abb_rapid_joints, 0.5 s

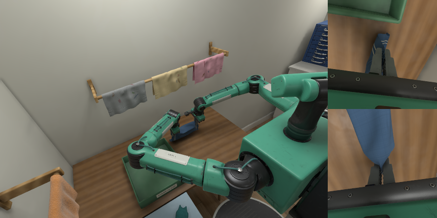R joints 91 16 -102 89 78 -75 -13, 642 -4 878, 23 0 -97, 97 -2 23, 5. L joints 90 41 -101 99 76 -72 -31, 647 200 877, 23 -1 -97, 97 -2 23, 4. Torso joints 596. Base. Camera -103 559 1730, 74 -32 -60, -48 -87 -13
T_ROB_R: MoveAbsJ [90.7,16.4,-101.7,88.7,77.6,-74.6,-13.3], vmax, fine, tool0;
T_ROB_R: g_MoveTo 4.6;
T_ROB_L: MoveAbsJ [89.8,41.2,-100.7,98.8,76.4,-71.8,-30.7], vmax, fine, tool0;
T_ROB_L: g_MoveTo 4.2;
Set_torso [596.2];
Set_base [0.0,0.0,0.0];

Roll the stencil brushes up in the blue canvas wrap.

T_ROB_R: MoveAbsJ [88.8,16.5,-102.2,89.6,79.7,-75.0,-13.1], vmax, fine, tool0;
T_ROB_R: g_MoveTo 3.0;
T_ROB_L: MoveAbsJ [88.0,41.4,-101.2,99.5,78.5,-72.7,-30.8], vmax, fine, tool0;
T_ROB_L: g_MoveTo 1.9;
Set_torso [597.1];
